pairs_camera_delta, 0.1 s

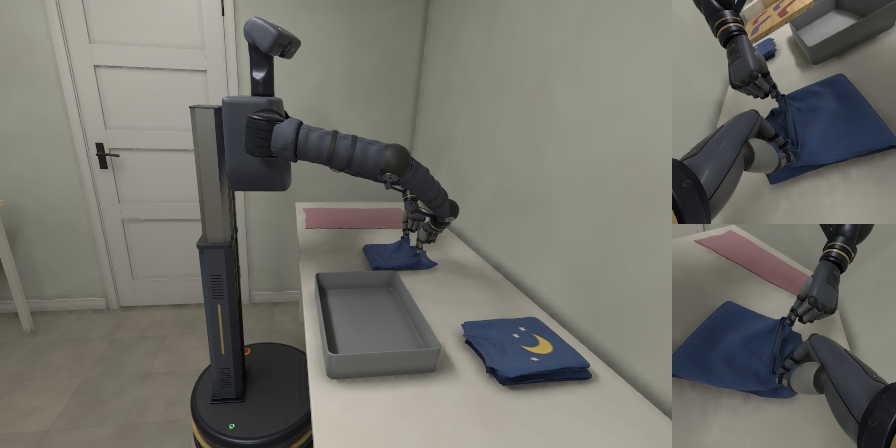R 297 94 1270, -21 91 36, 5 -36 93, 0, tips 14 43 125, 16 56 127, 6 45 63, -10 43 56, -22 42 51. L 278 44 1407, -20 94 29, -29 -34 90, 0, tips 14 -40 125, 16 -54 126, 6 -45 63, -10 -43 56, -22 -42 51. Base. Camera 592, 4 -94 -35

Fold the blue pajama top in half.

R: position x=+7 y=+11 z=+5 rotation rx=-0.3 ry=+0.0 rz=-0.3 thumb thumb_x=+4 thumb_y=+34 thumb_z=-17 index index_x=+7 index_y=-34 index_z=-18 middle middle_x=+0 middle_y=+0 middle_z=+0 ring ring_x=+0 ring_y=+0 ring_z=+0 little little_x=+0 little_y=+0 little_z=+0 | L: position x=+7 y=+10 z=+5 rotation rx=+0.7 ry=+0.0 rz=-0.1 thumb thumb_x=+4 thumb_y=-33 thumb_z=-17 index index_x=+7 index_y=+33 index_z=-18 middle middle_x=+0 middle_y=+0 middle_z=+0 ring ring_x=+0 ring_y=+0 ring_z=+0 little little_x=+0 little_y=+0 little_z=+0 | base forward=+0 left=+0 turn_left=+0.0
